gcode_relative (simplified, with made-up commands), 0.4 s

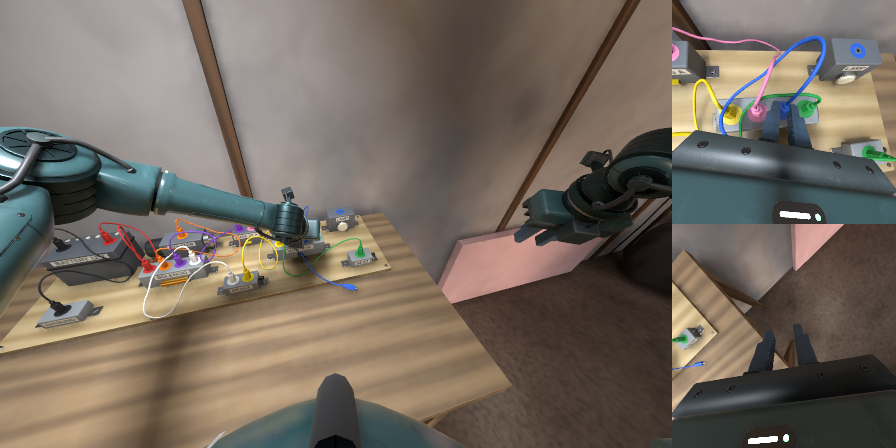R 443 -383 215, 42 -10 -90, -26 -97 -1, 26. L 604 94 83, 66 -1 -75, -2 -100 0, 12. Base. Head 0 38. Camera 114 0 505, 79 0 -62, 0 -100 0

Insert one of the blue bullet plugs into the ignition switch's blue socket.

T2 G91 G1 X0.2 Y-0.1 Z5.1 A0.0 B0.0 C0.0 S0.4
